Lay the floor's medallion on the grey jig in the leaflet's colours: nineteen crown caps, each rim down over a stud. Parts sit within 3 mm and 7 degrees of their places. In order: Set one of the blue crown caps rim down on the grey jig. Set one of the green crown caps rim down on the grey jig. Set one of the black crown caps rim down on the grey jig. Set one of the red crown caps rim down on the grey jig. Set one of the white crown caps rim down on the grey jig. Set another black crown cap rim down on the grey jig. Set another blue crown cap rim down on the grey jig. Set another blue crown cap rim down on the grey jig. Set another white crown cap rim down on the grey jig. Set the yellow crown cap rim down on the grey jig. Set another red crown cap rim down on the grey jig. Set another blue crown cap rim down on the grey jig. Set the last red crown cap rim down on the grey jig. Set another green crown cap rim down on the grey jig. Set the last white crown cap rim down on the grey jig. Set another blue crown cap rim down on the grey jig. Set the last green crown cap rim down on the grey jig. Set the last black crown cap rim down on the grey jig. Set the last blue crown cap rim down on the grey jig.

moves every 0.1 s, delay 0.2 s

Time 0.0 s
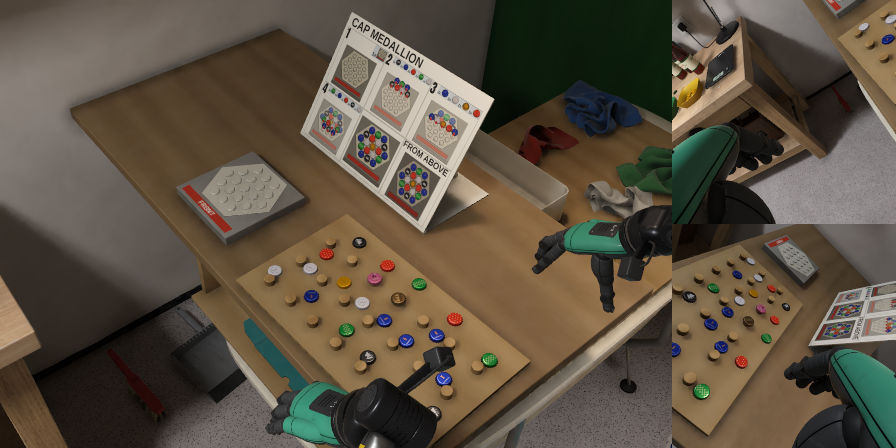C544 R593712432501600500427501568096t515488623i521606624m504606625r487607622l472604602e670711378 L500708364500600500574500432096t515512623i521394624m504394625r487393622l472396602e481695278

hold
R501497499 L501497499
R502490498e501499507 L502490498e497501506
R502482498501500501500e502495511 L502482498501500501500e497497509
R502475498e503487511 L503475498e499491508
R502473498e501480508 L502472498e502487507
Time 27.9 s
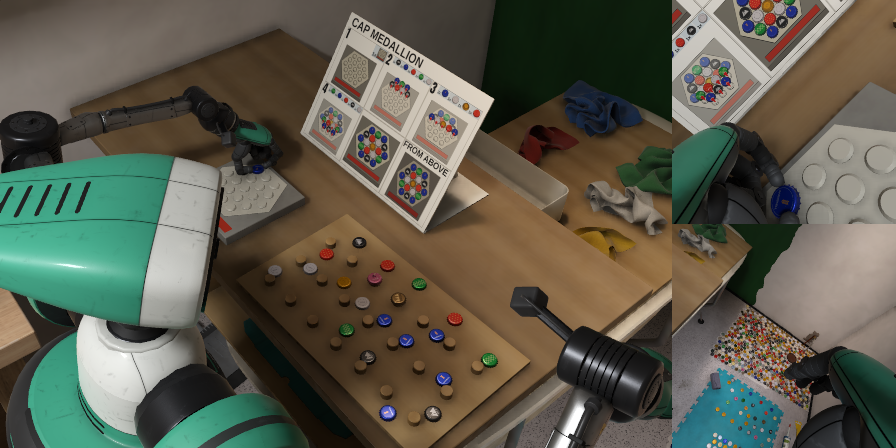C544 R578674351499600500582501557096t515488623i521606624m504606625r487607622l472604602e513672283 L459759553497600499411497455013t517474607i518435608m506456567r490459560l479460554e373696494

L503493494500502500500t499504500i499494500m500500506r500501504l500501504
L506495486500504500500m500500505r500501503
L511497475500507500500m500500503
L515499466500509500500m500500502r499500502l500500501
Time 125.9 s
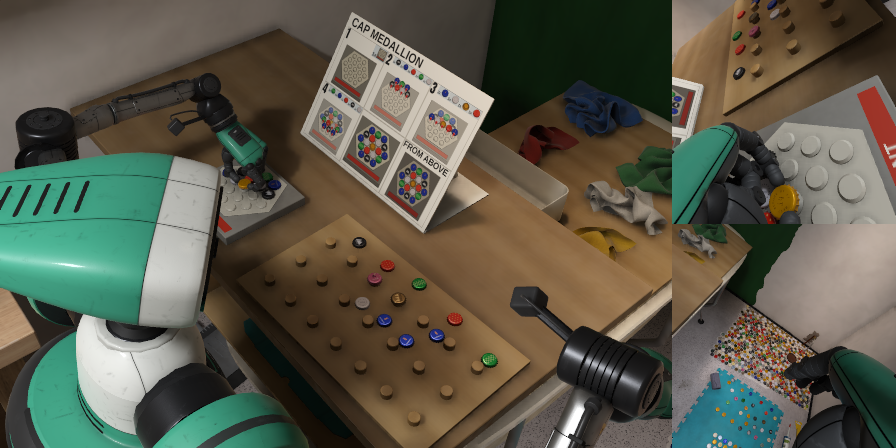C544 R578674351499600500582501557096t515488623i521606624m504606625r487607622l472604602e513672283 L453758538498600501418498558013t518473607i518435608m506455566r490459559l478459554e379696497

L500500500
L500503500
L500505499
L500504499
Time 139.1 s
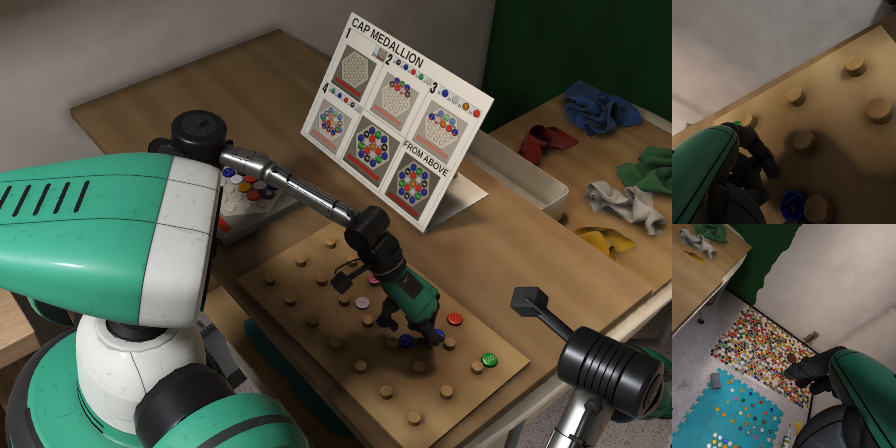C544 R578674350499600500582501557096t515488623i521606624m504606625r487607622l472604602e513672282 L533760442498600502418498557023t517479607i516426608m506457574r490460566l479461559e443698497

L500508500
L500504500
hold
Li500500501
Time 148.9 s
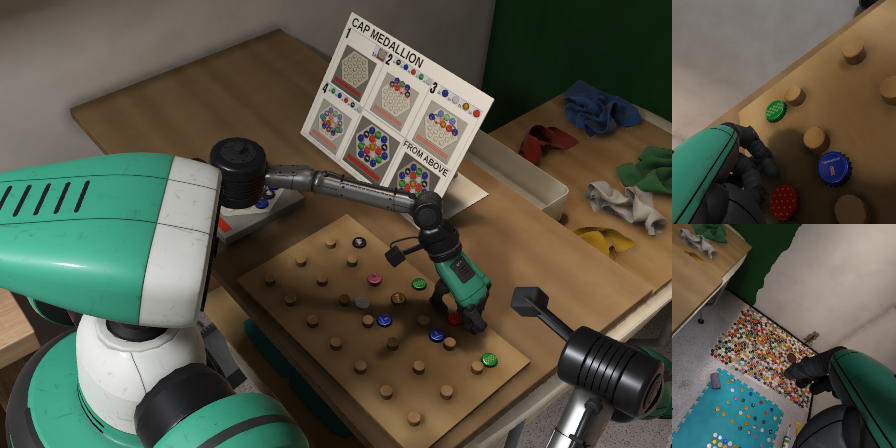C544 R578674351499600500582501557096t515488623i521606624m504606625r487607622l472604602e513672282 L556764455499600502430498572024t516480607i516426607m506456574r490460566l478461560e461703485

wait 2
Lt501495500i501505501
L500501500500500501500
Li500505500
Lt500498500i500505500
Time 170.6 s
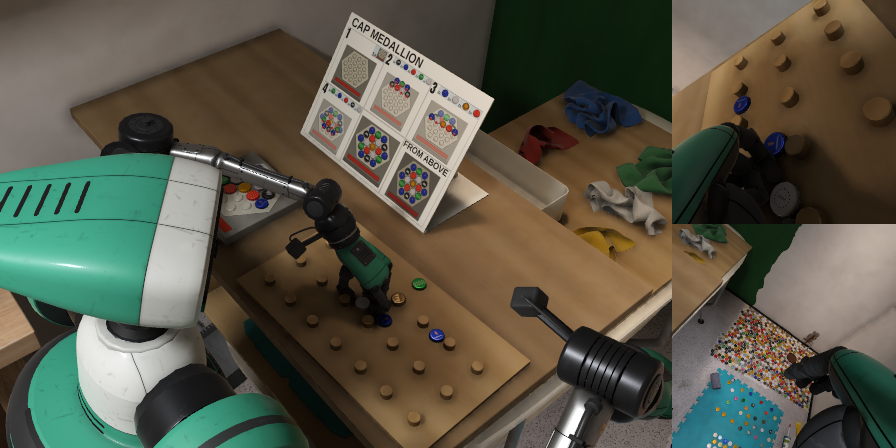C544 R578674350499600500582501557096t515488623i521606624m504606625r487607622l472604602e513672283 L514764464498600501419498558019t516477607i517430608m507456574r490460566l478461560e418704504

Li501505500
Lt502497499i501505500
Lt502500499i500501500
Lt502497499i500502499m500500498r500500497l500500498
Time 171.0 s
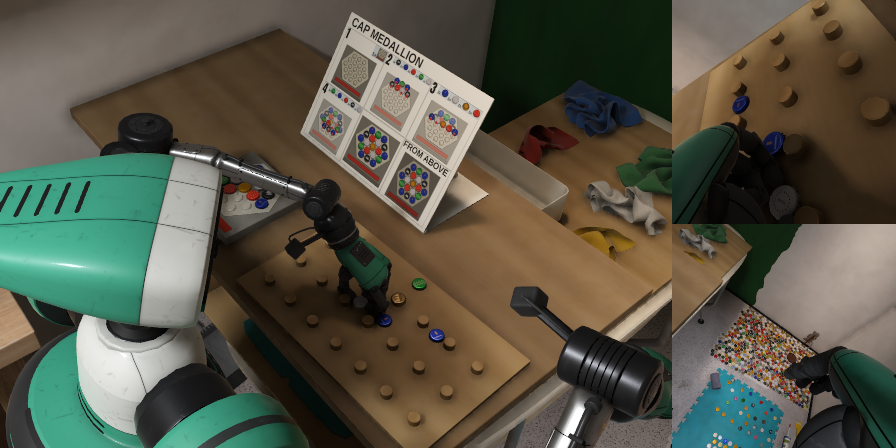C544 R578674351499600500582501557096t515488623i521606624m504606625r487607622l472604602e513672283 L514764464498600501419497558014t515475607i518436608m507456574r490460566l478461560e418704504

Lm500500497l501500497
L500499500t502496499i501504499m500500497r500500497
L500497499m500500497r500500497l501499497
L500492499
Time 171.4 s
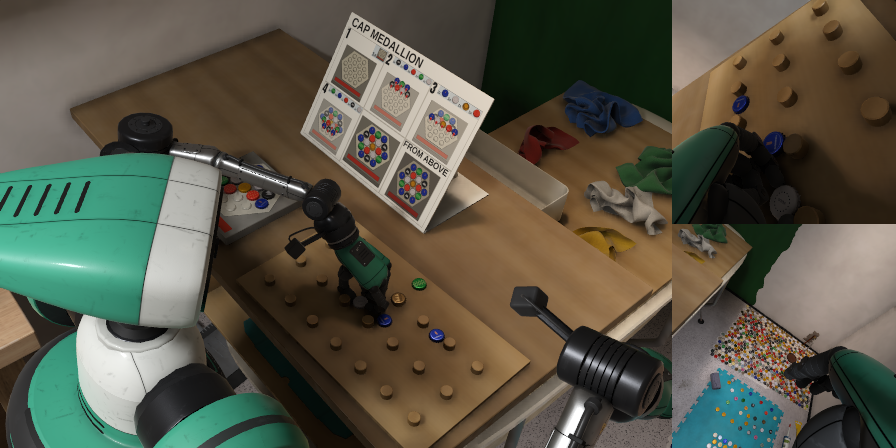C544 R578674351499600500582501557096t515488623i521606624m504606625r487607622l472604602e513672283 L514764464498600501419497558013t516474607i518435608m507456572r490460564l478461558e418704504

L500485499m500500497r500499497l500499498
L498484503
L496489511t500499498i500504498
L491495521
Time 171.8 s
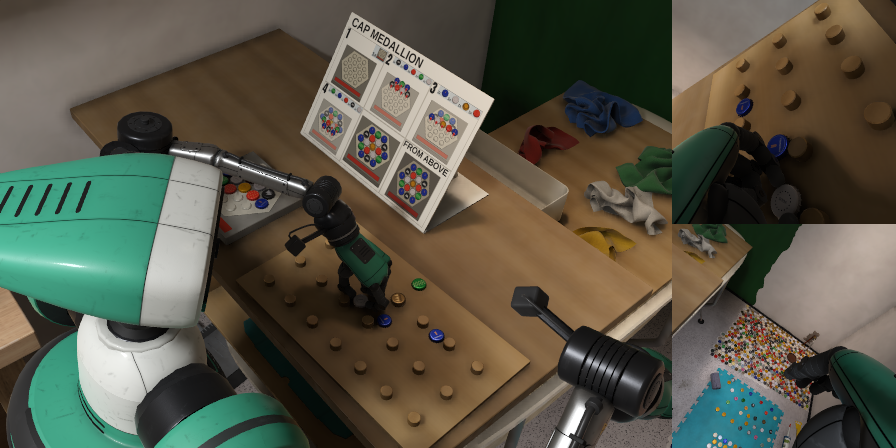C544 R578674351499600500582501557096t515488623i521606624m504606625r487607622l472604602e513672283 L514762464497600501419497558013t517473607i518435608m507456569r490460561l479460555e418703504

L485499532e479496501
L477500539m500500501e471495500
L471500542
L466500541500501500500
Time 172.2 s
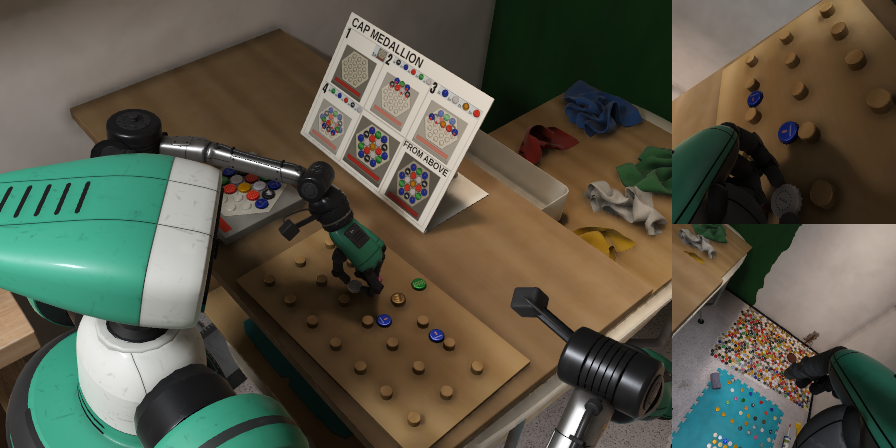C544 R578674350499600500582501557096t515488623i521606624m504606625r487607622l472604602e513672283 L512759469498600502419497558013t518474607i518435608m507456567r490459560l479460554e413702505

L463500540
L462500539500500500500
L461500538
L460499537
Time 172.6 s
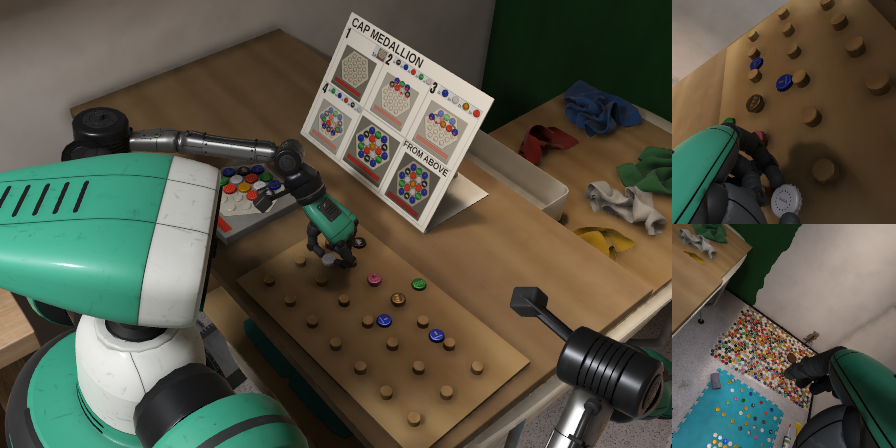C544 R578674350499600500582501557096t515488623i521606624m504606625r487607622l472604602e513672282 L499759486498600502419498558013t518474606i518435608m507456568r490459560l479460554e398700503

L460496536
L460495536
L460495536
L460497536
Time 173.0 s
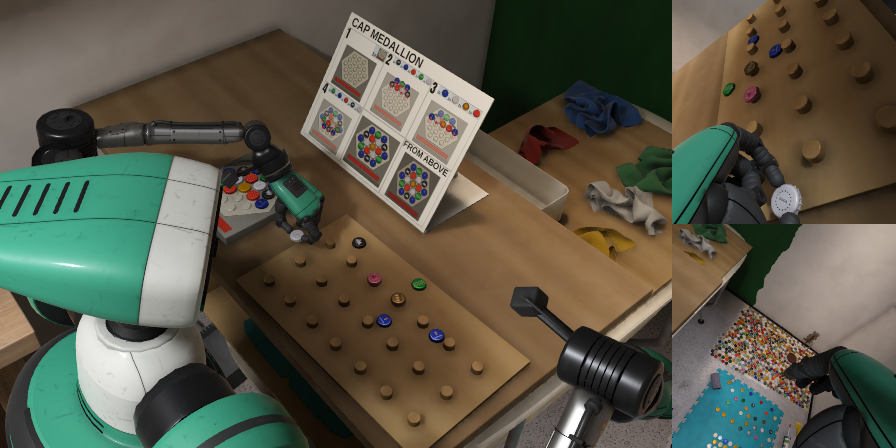C544 R578674351499600500582501557096t515488623i521606624m504606625r487607622l472604602e513672282 L481758503498600502419498558013t518474606i518435608m507456568r490459560l479460554e385699500

L460499536t499498499
L461500535m500500499
L463500533
L469501527
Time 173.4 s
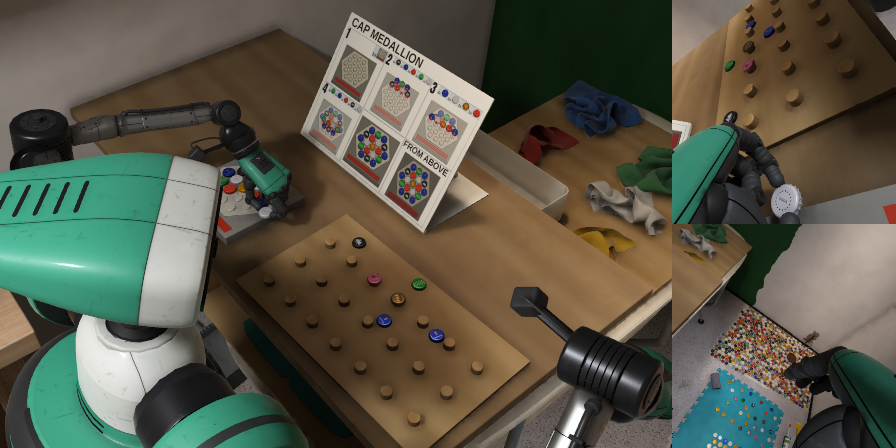C544 R578674350499600500582501557096t515488623i521606624m504606625r487607622l472604602e513672282 L465757518498600502419498558013t517474607i518435608m507456568r490459560l479460554e376696496

L478502520m500500501r500500501
L487502512
hold
hold
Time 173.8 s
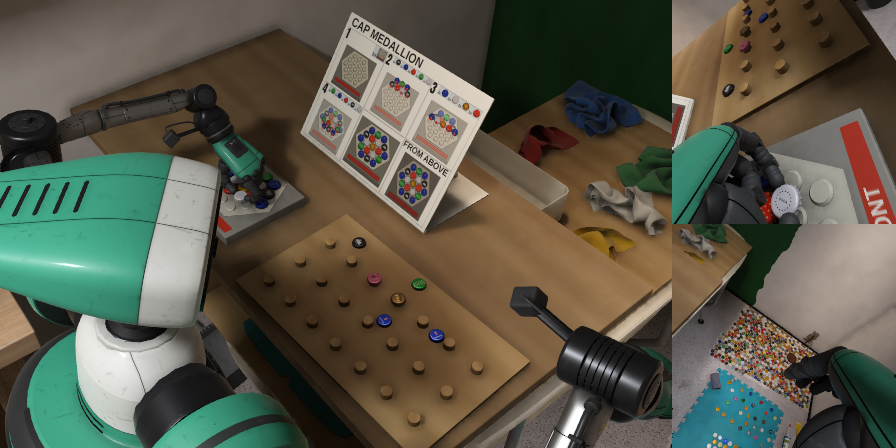C544 R578674351499600500582501557096t515488623i521606624m504606625r487607622l472604602e513672282 L453757529498600501419498558013t517474607i518435608m507456567r490459560l479460554e373695494

hold
hold
hold
L501502500
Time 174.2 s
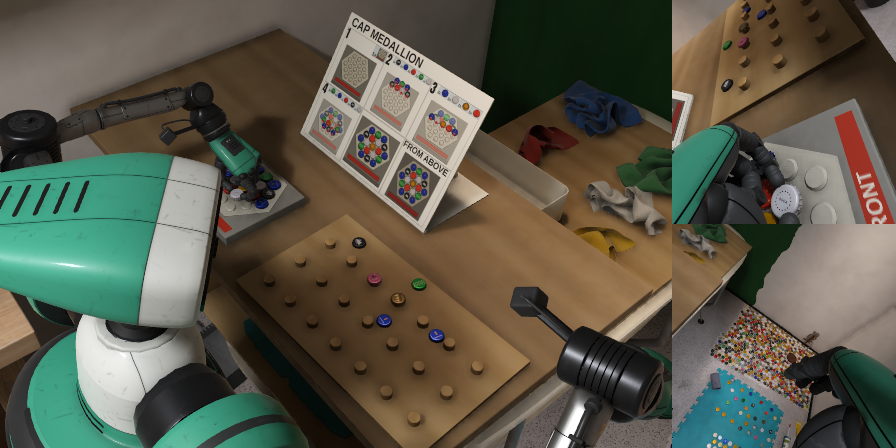C544 R578674350499600500582501557096t515488623i521606624m504606625r487607622l472604602e513672282 L451758531498600502419497558013t517474607i518435608m507456568r490459561l479460554e373695494

L501505501
hold
L501502500
hold
hold
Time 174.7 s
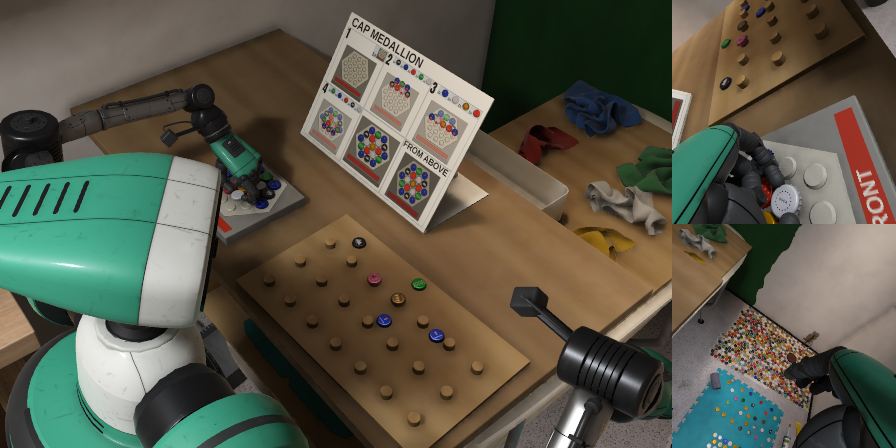C544 R578674351499600500582501557096t515488623i521606624m504606625r487607622l472604602e513672282 L451759531498600502419497558013t517474607i518435608m507456568r490459561l479460554e373696494

hold
hold
L499500500t499499499i500502499
L499499500t500500501i500501500
L500499500t500501500i500499500
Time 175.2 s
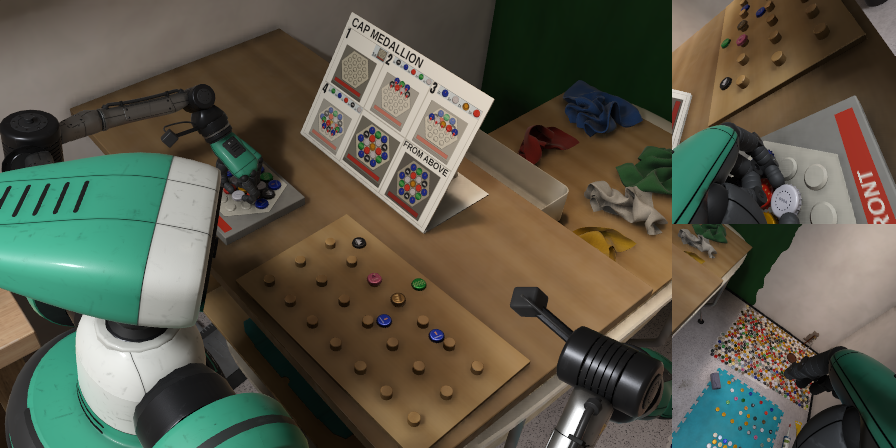C544 R578674350499600500582501557096t515488623i521606624m504606625r487607622l472604602e513672282 L451759531497600502419497558013t517474607i518435608m507456568r490459561l479460554e373696494

L500498500t500502500i500498500
L500496500t500504500i500495500m500500501l500500501
L501493499t499507500i499492500m500500503r500500502l500501502
L505494495500501499500t500504499i499494499m500500504r500501504l501502503
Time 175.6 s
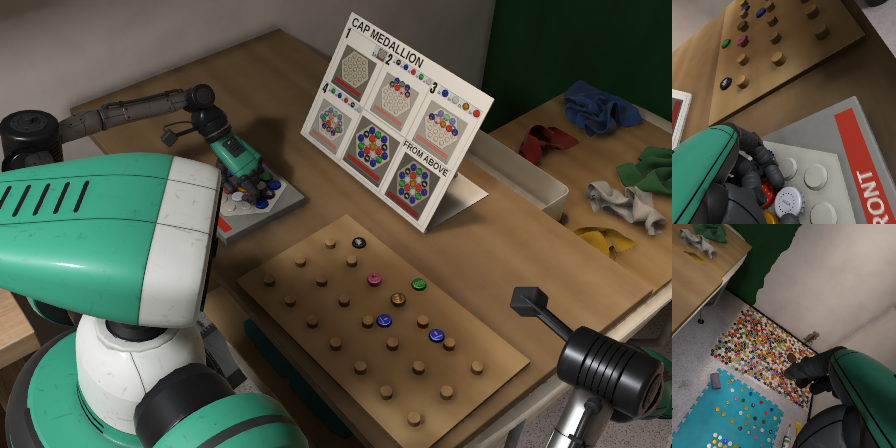C544 R578674350499600500582501557096t515488623i521606624m504606625r487607622l472604602e513672282 L451759531497600502419497558014t517475607i517434608m507456568r490459561l479460554e373696494

L509497490m500500504r500501504l501501503
L516499483500501500500r500500502l500500502
L523499476500502500500r500500502
L530500469500503500500l500500501
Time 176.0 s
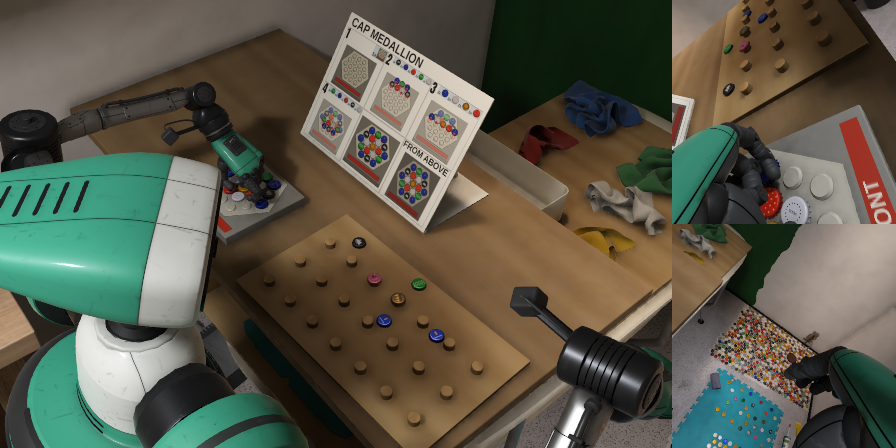C544 R578674350499600500582501557096t515488623i521606624m504606625r487607622l472604602e513672282 L453757529498600502419498559023t516480606i517427608m507456572r490460564l479461557e373695494

L533500464500503500500m500500501
L535500462500503500500
L535499462500503500500l500500501
L536499462500503500500e519503510
